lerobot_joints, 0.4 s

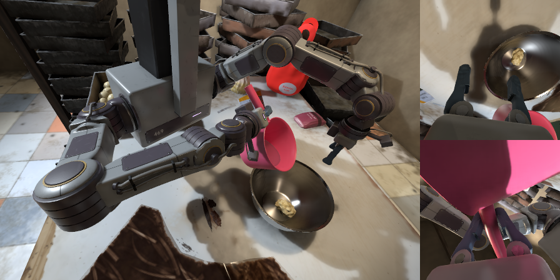R joints 108 28 89 111 8 -21 58, 299 117 328, -18 96 -20, -64 -28 -71, 16. L joints 139 1 -17 66 -34 -70 27, 490 268 225, 0 0 -100, 16 -99 0, 62. Torso joints 369. Base. Camera 491 -285 638, -47 51 -72, 67 74 9
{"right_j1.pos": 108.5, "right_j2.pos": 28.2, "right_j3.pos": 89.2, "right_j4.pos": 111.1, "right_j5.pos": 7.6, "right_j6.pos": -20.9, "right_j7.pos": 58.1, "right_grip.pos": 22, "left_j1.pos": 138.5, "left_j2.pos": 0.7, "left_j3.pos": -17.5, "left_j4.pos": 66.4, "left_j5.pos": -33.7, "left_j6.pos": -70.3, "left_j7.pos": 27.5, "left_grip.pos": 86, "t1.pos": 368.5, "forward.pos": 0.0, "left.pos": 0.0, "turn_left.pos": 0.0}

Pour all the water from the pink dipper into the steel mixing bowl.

{"right_j1.pos": 105.8, "right_j2.pos": 24.2, "right_j3.pos": 90.9, "right_j4.pos": 99.3, "right_j5.pos": 8.7, "right_j6.pos": -30.7, "right_j7.pos": 69.6, "right_grip.pos": 2, "left_j1.pos": 138.5, "left_j2.pos": 0.8, "left_j3.pos": -17.4, "left_j4.pos": 66.3, "left_j5.pos": -33.7, "left_j6.pos": -70.4, "left_j7.pos": 27.5, "left_grip.pos": 86, "t1.pos": 368.6, "forward.pos": 0.0, "left.pos": 0.0, "turn_left.pos": 0.0}
